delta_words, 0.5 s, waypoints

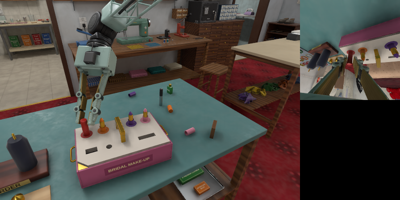R -210 343 474, -10 72 -69, 99 0 -14, 27. Camera 478, 0 50 86, 100 0 0

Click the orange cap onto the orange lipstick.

R right 18 up 50 away 15 tipaway 5 cw 1 tipright 2
